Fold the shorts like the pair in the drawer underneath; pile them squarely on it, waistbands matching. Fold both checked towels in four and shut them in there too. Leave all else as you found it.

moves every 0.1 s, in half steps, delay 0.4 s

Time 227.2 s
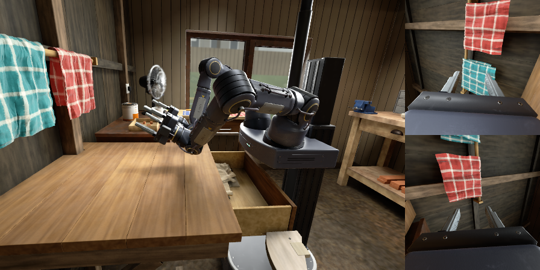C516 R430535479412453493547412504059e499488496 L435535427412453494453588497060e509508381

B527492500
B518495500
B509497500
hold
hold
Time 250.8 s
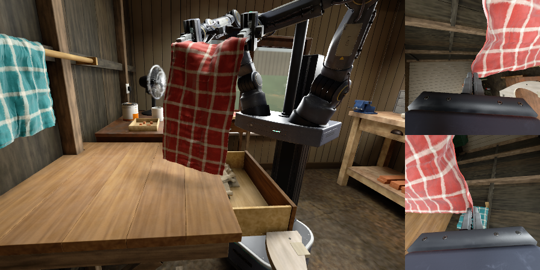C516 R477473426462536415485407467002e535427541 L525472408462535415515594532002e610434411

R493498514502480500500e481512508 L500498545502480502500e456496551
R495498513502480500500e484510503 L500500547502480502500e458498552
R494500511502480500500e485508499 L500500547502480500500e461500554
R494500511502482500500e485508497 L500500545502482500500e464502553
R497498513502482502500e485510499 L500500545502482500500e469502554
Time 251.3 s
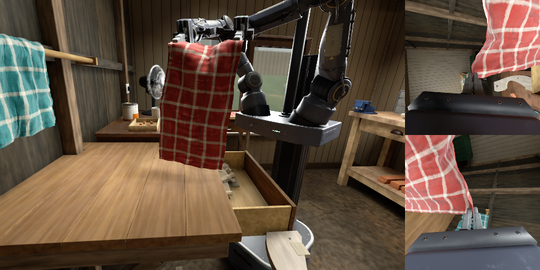C516 R474473429476538410490407464002e527432547 L524472418477537410509593536002e597433422

R497498515502482502500e484510501 L500500545502482502500e474502559
R499498515502482500500 L498500546504482501500e478498568
R497500515502482500500 L498498546504482499500e484498577
R499500515502482502500 L498498546502482500500e487500583
R501500514502482502500 L500498545502484502500e489504582
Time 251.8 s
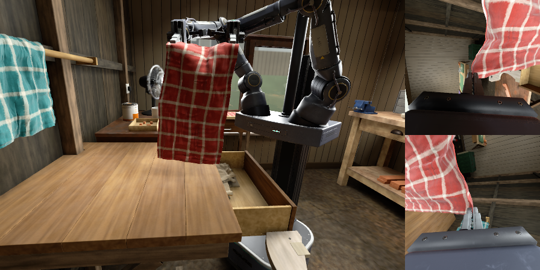C516 R472473432492539408497408461002e524434547 L523472431492539408503592538002e588433437

R503498512502486500500e492504492 L500500537502488502500e492506567
R504500507500490500500e498500490 L501500522500492500500e494506546
R505498503 L502498510e495504526
L503498503500498502500
hold
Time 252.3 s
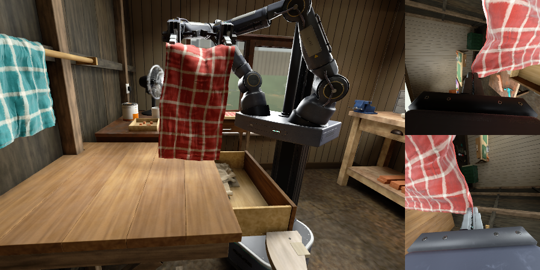C516 R471473436506541409503409460002e520436546 L522472442506541409497591541002e585433457

hold
hold
hold
R504496499 L506500499
R505496497
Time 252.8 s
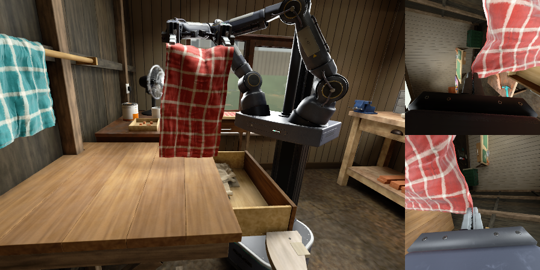C516 R471473437508540409504408460002e520436546 L522472444508541409496591540002e585434460

hold
L504498499
hold
hold
hold
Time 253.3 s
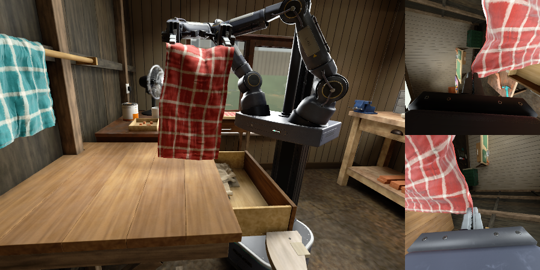C516 R471473436508540409504408460002e520436546 L522472444508541409496591540002e585434460

hold
hold
hold
hold
hold
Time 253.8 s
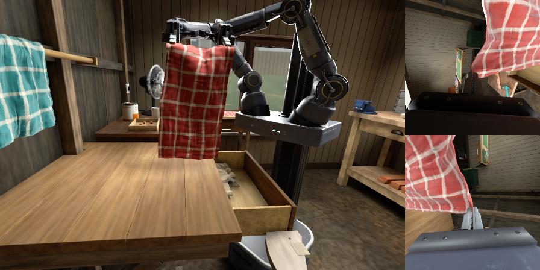C516 R471473436508540409504408460002e520436546 L522472444508541409496591540002e585434460

hold
hold
hold
hold
hold
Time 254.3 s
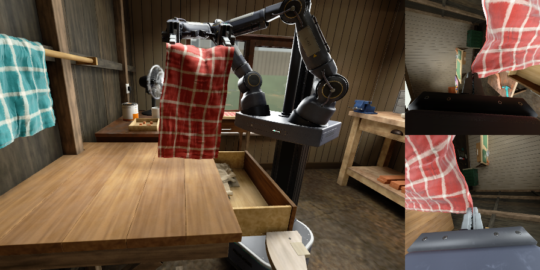C516 R471473436508540409504408460002e520436546 L522472444508541409496591540002e585434460

hold
hold
hold
hold
hold
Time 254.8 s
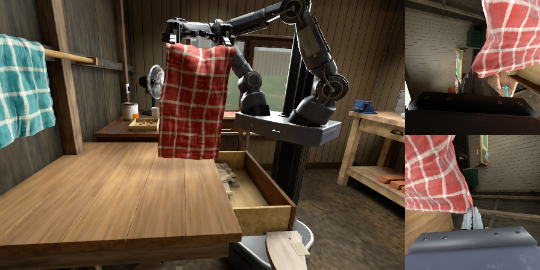C516 R471473436508540409504408460002e520436546 L522472444508541409496591540002e585434460

R504502501 L504500499
R503508503 L504504499e502500510
R503512503 L503506497e503500514
R503516503502500500500 L504508499e503500514
R505518503 L504510499e501500512
R503518503 L504510499e501500512
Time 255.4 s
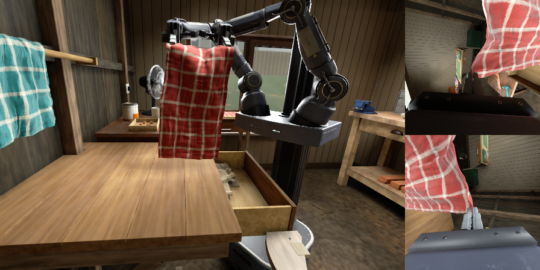C516 R471474437508540409504408460002e520436546 L522473443508541409496591540002e586434461

R503516505 L503508497e500502510
R503516505 L503508497502500500500e500502510
R503512503 L504506499
R502508502 L504504499
hold
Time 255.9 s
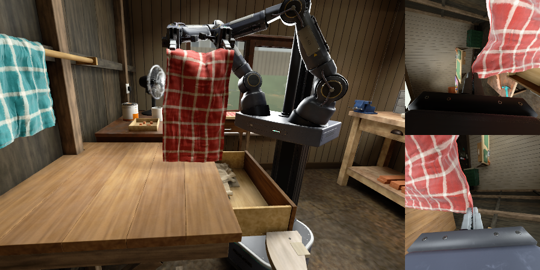C516 R471479438508541409503409459002e519437546 L522475443508541409496591540002e587433464

hold
hold
hold
hold
hold
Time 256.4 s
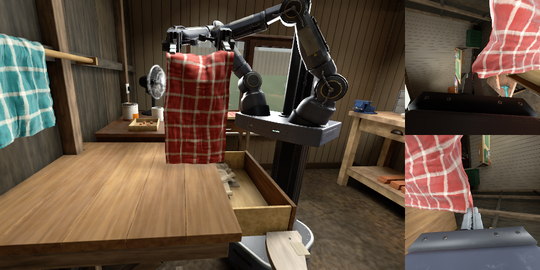C516 R471481438508541409503409459002e518438547 L522476443508541409497591541002e587434465

hold
hold
hold
R508504498 L508506498
R511510494500498502500 L511514494
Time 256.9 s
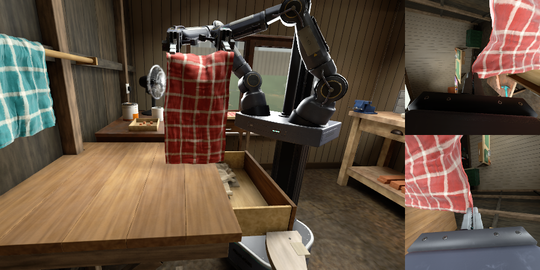C516 R471481438508541409503409459002e518438547 L522476443508541409497591541002e587434465

R512516489 L512520489
R511520483502500502500 L511522483
R510522479504500501500 L508524480502498502500
R507522476504500501500 L507524476504498501500
R506520472504500501500 L507522474506500501500
R506520472506500501500e490502472 L506520472506500501500
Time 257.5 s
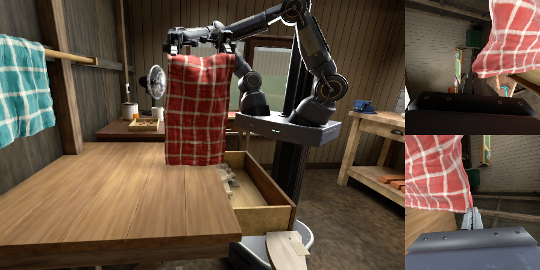C516 R472484437509541409504409459002e517438546 L523480441508541409497591541002e587433463

R506520472e493500469 L508520472504500501500
R506520470504500501500e493500467 L508520470504500501500
R506522472506500501500e493502467 L506520470504500501500
R506522472507500503500e493502469 L504522472506500501500
R505522474505500503500e495504468 L507524474506500501500
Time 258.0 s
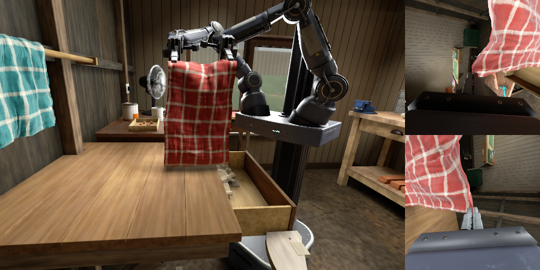C516 R473490430509545411504411455002e514439540 L524486435509545411496590544002e587432459

R505522474504500501500e497502466 L507522476506500501500
R507522476506500501500 L505522474506500501500
R507522474506502501500 L505522474505500503500
R505524474506502501500 L505524474505500503500
R505522474504500501500e498506464 L507524474506500501500
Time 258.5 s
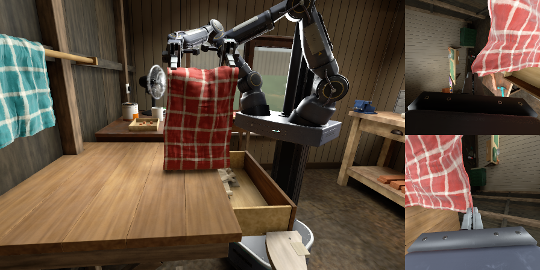C516 R474496422508549413505413451002e513440532 L525492427509549413496587548002e588432454

R507524476504500501500 L507524474506500501500
R507524476506500501500 L507524474506500501500
R505522476506500501500 L505522476506500501500
R503522475506500501500e500506461 L505524476506500501500
R505524474506500501500e502506461 L503524477
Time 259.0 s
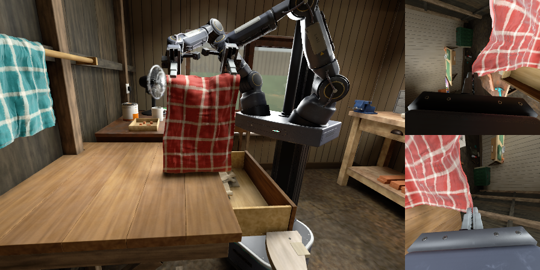C516 R474503416508553416505415447002e512441523 L526499420508553416495585553002e588432450

R505522476504500501500e499510466 L505522476504500501500
R505524476504500501500 L505524476506500501500
R505522476505500503500 L505524476506500501500
R505524476507500503500e506508460 L505524474506500501500
R505522476506500501500e507508458 L505522474
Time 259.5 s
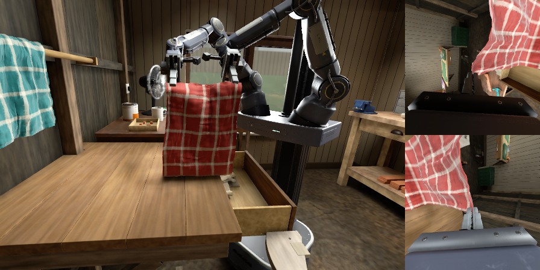C516 R475509409508558419505418443002e512443515 L526505414508556418495583556002e587432446

R507522474506500501500 L505522474504500501500
R505524476 L505524476506500501500
R503524477504500501500 L505524476506500501500
R503524477506500501500e509514457 L505522476506500501500
R505520476506500501500e513512456 L505522476506500501500
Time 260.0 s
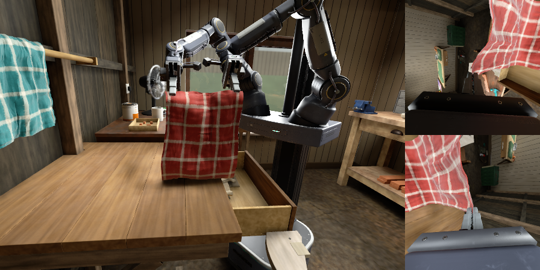C516 R476516402508561421506421439002e512446505 L527512407508560421494580560002e587433441

R507522474506500501500 L505524474507500503500
R505522476 L505524474
R503524477504500501500 L503522477504500501500
R505524476506500501500 L503522477506500501500e494508489
R505522474506500501500 L503524477506500501500
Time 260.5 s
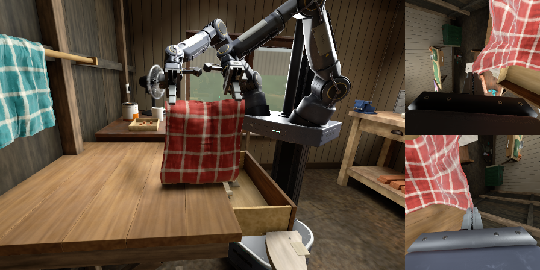C516 R476522396507565425507424435002e514449496 L527518400508565424494576564002e586435437

R503522477504502501500 L505524476506500501500
R503522477504500501500e514522460 L505524476
R503522477506500501500 L505522476504502501500
R505522474506500501500 L505522476506502501500
R505524476 L503522475506500501500
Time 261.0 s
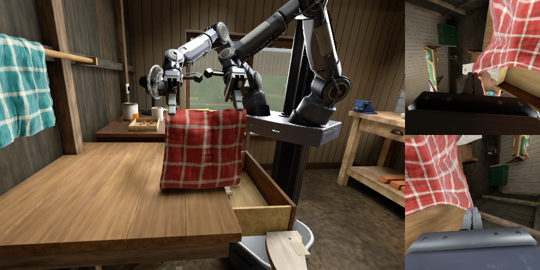C516 R477530388507569428507428431002e515455488 L528526393507569428493573568002e585436433

R505522476504500501500 L501524477506500501500
R501522477506500501500 L503522477504500501500
R504522479506500501500 L505522476504500501500
R504518483 L504518481504500501500
R503510487502500502500 L502512489
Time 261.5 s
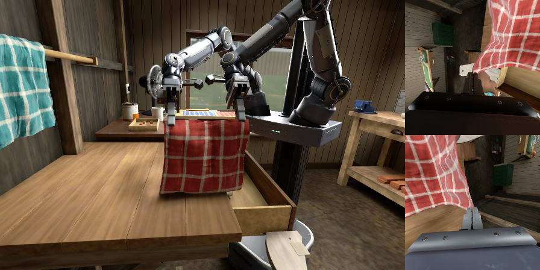C516 R477536382507572431507430429002e517461479 L528532387507572431493570571002e584439429

L502504498
hold
hold
hold
hold
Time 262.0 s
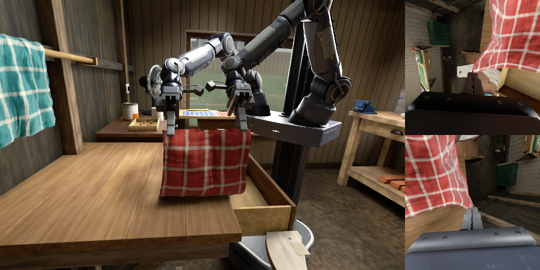C516 R478540377507575434507433426002e519466474 L528537382506574433493567574002e583440426

hold
R501500504 L500498502
R499500504
hold
L500498502
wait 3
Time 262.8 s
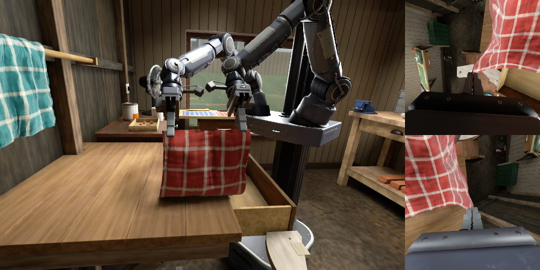C516 R477541378507575434507433426002e518466474 L528536382506574433493567574002e583440426

hold
R502502508 L502502508502500500500
R499506513 L499508515
R498508517 L498512521
R496510521502500502500 L498516527502500502500
R495514524 L498516527
R495516524502502500500 L498518527
R497516523 L498518527502500500500
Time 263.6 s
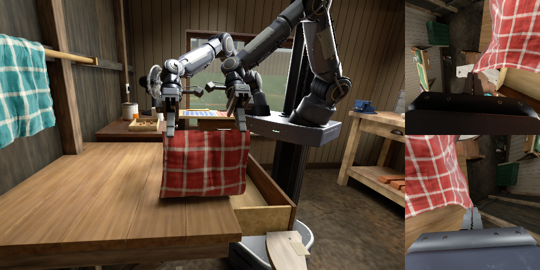C516 R477542379507575434507433426002e517466475 L528538384506574433493567574002e582441426

R497514523 L498518527
R497514525 L498518527
R499516525 L498518527
R499516523 L500518527
R497518523 L499518525
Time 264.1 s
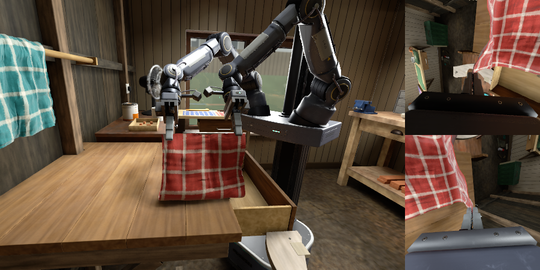C516 R475546385506575435507434425002e516465478 L527543391506575435493566575002e579443429

R497516525 L499518525e481512518
R497518525 L499518525
R497516523 L497520525
R499518523 L499520525
R499518525 L499520525
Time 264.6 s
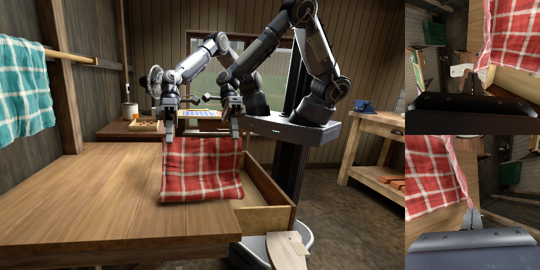C516 R474551391506575435507434425002e513464481 L526548398506575435493566575002e575445432

R499520525498500500500 L499518525
R499518523 L497518525
R497520523 L499520525498500500500
R499518523 L499520523
R499518523 L499520523
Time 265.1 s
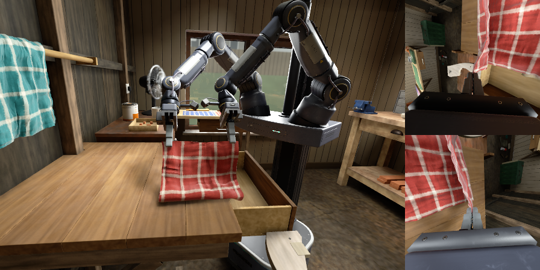C516 R473556397506575434507434425002e509465485 L525553404506575434493566575002e571448436

R499518523 L499520525
R499518523 L501520522
R498518521498500500500 L499520523
R498518521 L499522523500500500500
R500520520 L499522523498500500500
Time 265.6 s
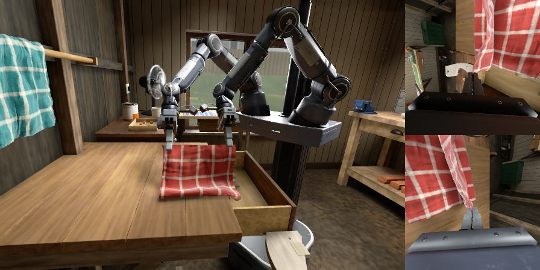C516 R472561403506575434507433426002e506466489 L524559410506575434493567574002e566452440

R500520520 L501522522
R498520519 L500520520
R498520519498500500500 L500522520500500500500
R500520518 L498522521
R498520521 L499522523498500500500
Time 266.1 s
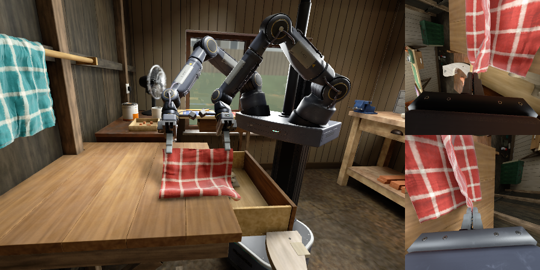C516 R471567409506574433507433426002e502468493 L523565417506574433493567574002e562457444

R500520520 L499522523
R500520520498500498500 L501522522e485522526
R500518518 L500520520500500500500e486520521
R498518521 L501520522
R500518520 L500522520498500500500
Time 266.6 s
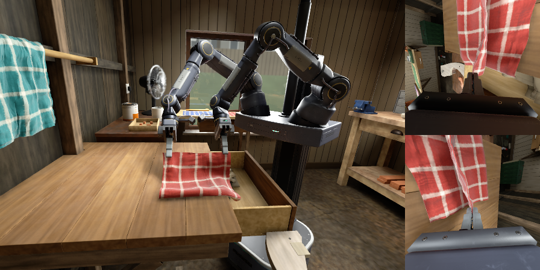C516 R470573414506573432507432427002e498472497 L523571422506573432493568573002e559462448

R502518520498500500500 L500522520
R500520520 L501522522498500500500
R500518520496500501500 L501520522498500500500
R500516520 L499520523496500501500
R500516520498500500500 L500518520
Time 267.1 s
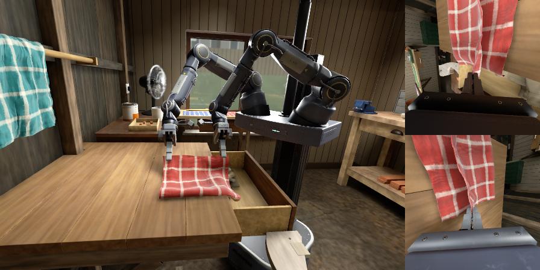C516 R470578418506572431506431428002e494476502 L522577427507572431493569572002e555468453

R501512514 L501514516498500498500
R502508510498500500500 L501510512
R503504505
hold
hold
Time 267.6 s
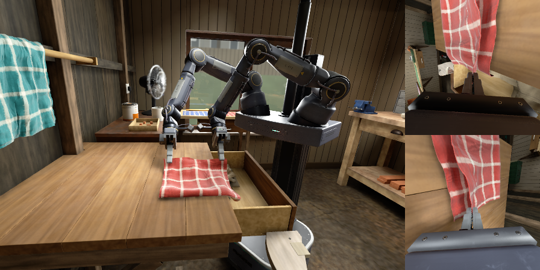C516 R469583424506570429506429430002e491480507 L522583433507570429493571570002e553473458

L504500499
R502498502
hold
hold
L504500499
hold
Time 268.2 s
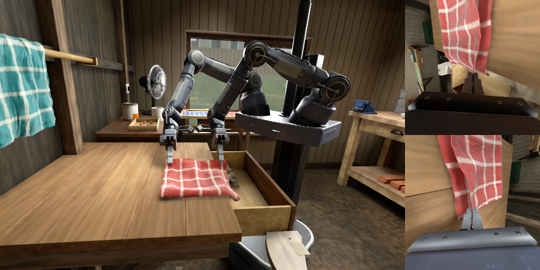C516 R469584425506570429507428431002e490481508 L522583434507570429494571570002e553474458

hold
L502498500
hold
R502500502 L502498502
R501500504498500498500 L501500506498500500500
R501502506 L500502508496500501500
R502502508498498498500 L500502510496500501500
R502502508 L501502506
R501500504498500500500
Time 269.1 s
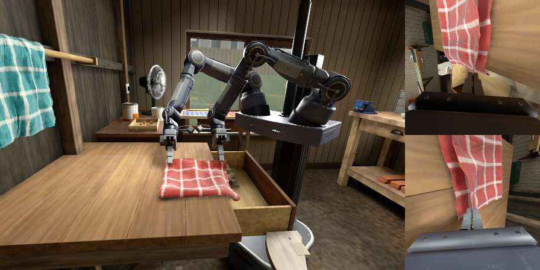C516 R469584425506569428506428431002e490481509 L522584435507570429494572569002e553475459

hold
hold
hold
hold
L502498502
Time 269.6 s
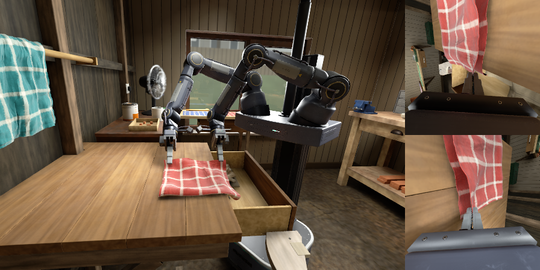C516 R469584426507568427506427432002e489483511 L521584436507568427493573568002e552476461

R504498499
hold
hold
hold
R502498500500500500518 L502498500500500500518
hold
hold
L504500499
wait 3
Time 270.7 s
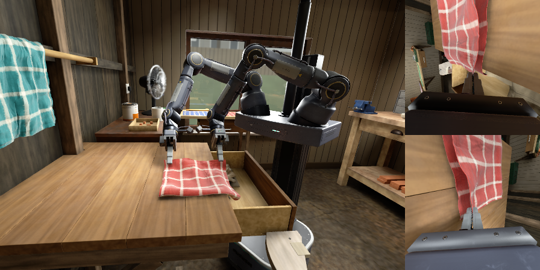C516 R469584426507568427506426432017e489483511 L521584436507568427494573568020e552476461

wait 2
R502490508 L501492506
R502480518500500502503 L501484514500500500503
R500472527 L499476523
R501466531502500502505 L500470527498500502505
R501462531e507466525 L498466527
R500460529500500500509e508468527 L500462527500500500504
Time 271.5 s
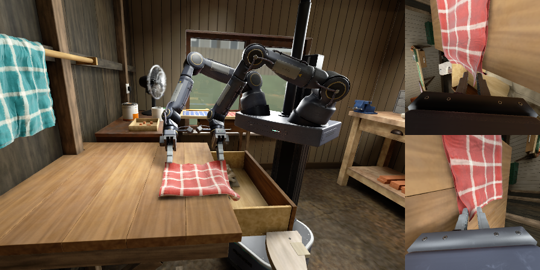C516 R469583427507568427506427432020e489481512 L521584437507568427494573568020e553475461

R500462527 L500462527
R499460525500500500512 L500458527500500500504e513474514
R501458524 L502456526
R501460522 L502456526
R501468516 L500466520
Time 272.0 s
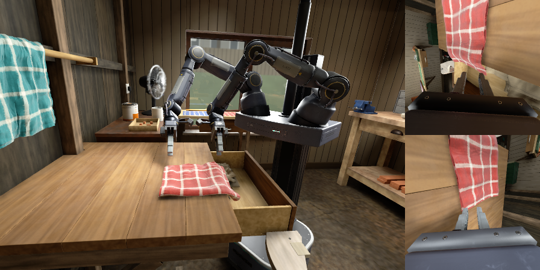C516 R468575435506568427507427432020e491472519 L520575444507568427493573568029e555470464

R502478510 L501476514
L501486506
R502494502500500500503
L502498500
hold
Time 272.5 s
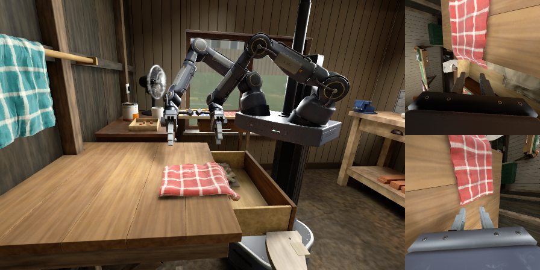C516 R468565440506569427507427432032e494464522 L520565450507568427493573568033e558465466

hold
hold
hold
R504502491502502502500 L501496477496502501503
R506504482503506503503 L498492453490504500506
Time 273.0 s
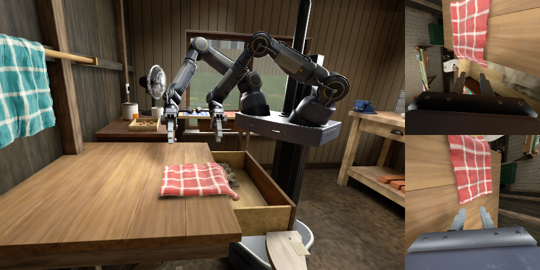C516 R468564441507569427506427432035e495463522 L520564451507568427493573568033e558464466

R508504470506510507500 L494490426486508501500
R509502465508512507503 L493488413484510501508
R512500461508514508500 L496486405482510502500e501496485
R512500461506516509503 L498486406480510500504e500498492
R513498458504516509500 L500486406480512500500
R515496456502516510504 L501486403480514500503
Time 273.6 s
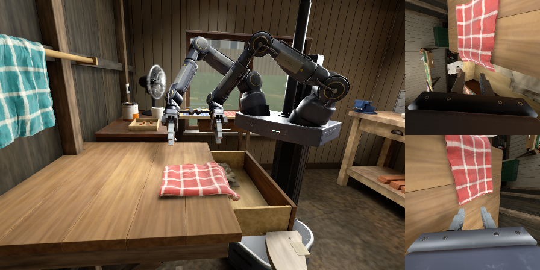C516 R468565436501571429505429429041e496462518 L519563439503562422496578562041e558463462

R519494455502516510500 L506486405482516500500
R521492455501518512504 L508486404481518498504
R525490454499520513500e468560515 L509490408481518498500
R527488453495522513505e472564504 L513492407481520498505
R534486452492524512500e480560484 L517494408483524496500
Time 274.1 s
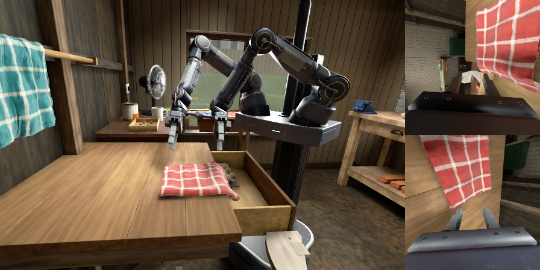C516 R472565424484573434500433426048e495465514 L518559411493546411503589546048e558463459

R543488452490526512505e486562466 L524496411485526495506
R551490452486526513500e492562455 L529502416485528497500
R559494459482526512506 L533508425487530497505
R565498468480528511500 L538512441491532496500
R575500476479528509505 L543516454495534495505
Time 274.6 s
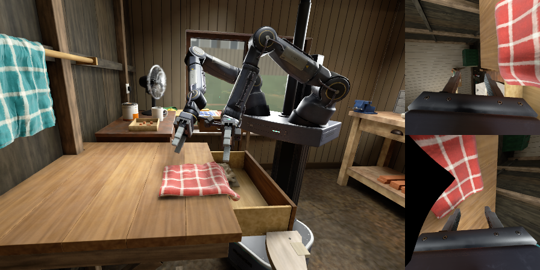C516 R480563412463568436492429430062e489480513 L521558387476532408513595530063e557465454

R577504487479526507500 L545518472499534496500
R580510499477526505505 L548522485503534497505
R580512511474526504500e532544430 L549522500506534501500
R578514520474526502505e548522418 L550520512509532502505
R578514528476524501500e557502414 L552518523511530504500
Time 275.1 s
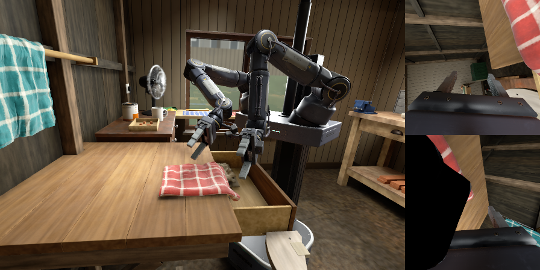C516 R497563404443553437483417446073e491495497 L531561372452527417523596518073e555471444

R573514535478522501500e560496419 L552514530513528503500
R556508533480518500500e552498438 L541508530511522504500
R537506527485514499500e542502456 L528504527509516502500
R518502517e520498479 L514500515
R506500509498504498503e508496492 L506500507502504502503
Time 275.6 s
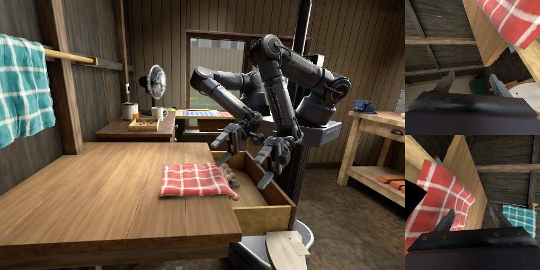C516 R518566409429538441475408471083e504500476 L545567375430533436527594519083e555478431

hold
L500498500500500500500
hold
L500498502
hold
